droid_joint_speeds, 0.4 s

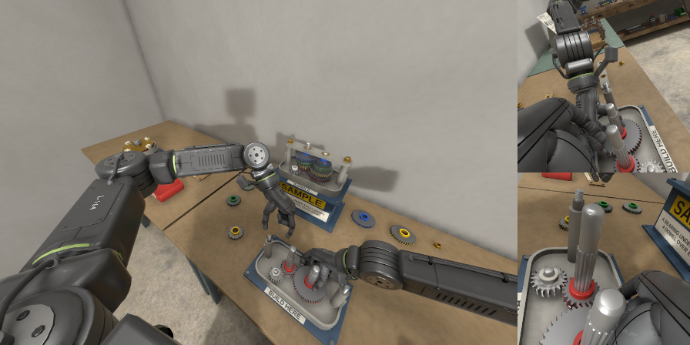R joints 84 43 -110 123 64 -37 59, 373 -15 54, -38 23 -90, 75 64 -15, 37, tips 13 6 105, 12 71 105, 5 38 52, -8 36 47, -18 35 42. L joints 84 48 -85 107 124 -71 -31, 396 92 175, -39 0 -92, 1 100 0, 32, tips 13 -8 105, 13 -69 105, 5 -37 62, -8 -34 55, -18 -32 50. Torso joints 772. Base. Camera 134 34 575, 72 31 -62, 39 -92 0

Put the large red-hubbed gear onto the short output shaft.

[-0.01, -0.01, 0.00, 0.00, -0.01, 0.00, 0.01, 0.52, -0.002, -0.053, 0.005, -0.005, 0.053, 0.006, 0.000, 0.000, 0.000, 0.000, 0.000, 0.000, 0.000, 0.000, 0.000, 0.06, 0.26, -0.10, -0.23, 0.15, -0.18, -0.40, 0.47, -0.002, 0.017, 0.000, 0.000, -0.020, 0.000, 0.000, 0.000, 0.000, 0.000, 0.000, 0.000, 0.000, 0.000, 0.000, 0.006, 0.000, 0.000, 0.000]
